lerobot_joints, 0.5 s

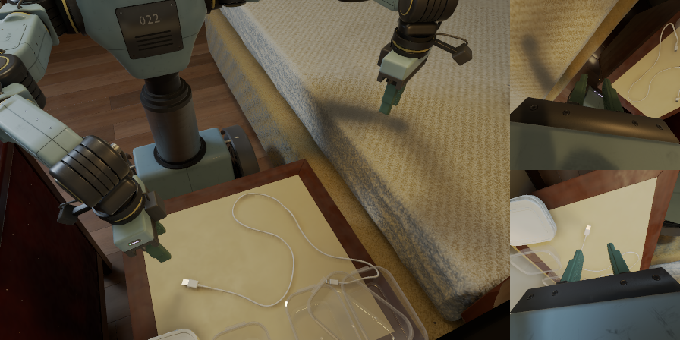R joints 91 12 -86 44 -82 87 -57, 611 -101 148, 1 20 -98, -100 2 -1, 44. L joints 103 52 -89 70 94 -103 47, 517 412 235, -1 0 -100, 48 -88 -1, 28. Torso joints 29. Camera 951 -44 672, -62 22 -75, 35 93 -2
{"right_j1.pos": 91.0, "right_j2.pos": 11.9, "right_j3.pos": -86.3, "right_j4.pos": 44.0, "right_j5.pos": -82.4, "right_j6.pos": 86.7, "right_j7.pos": -56.8, "right_grip.pos": 40, "left_j1.pos": 102.7, "left_j2.pos": 52.2, "left_j3.pos": -89.5, "left_j4.pos": 70.3, "left_j5.pos": 93.9, "left_j6.pos": -103.2, "left_j7.pos": 46.9, "left_grip.pos": 26, "t1.pos": 29.1}

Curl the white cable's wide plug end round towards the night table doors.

{"right_j1.pos": 85.7, "right_j2.pos": 13.4, "right_j3.pos": -88.7, "right_j4.pos": 49.5, "right_j5.pos": -87.6, "right_j6.pos": 73.0, "right_j7.pos": -23.5, "right_grip.pos": 33, "left_j1.pos": 102.7, "left_j2.pos": 52.2, "left_j3.pos": -89.5, "left_j4.pos": 70.4, "left_j5.pos": 93.9, "left_j6.pos": -103.2, "left_j7.pos": 46.9, "left_grip.pos": 26, "t1.pos": 29.1}
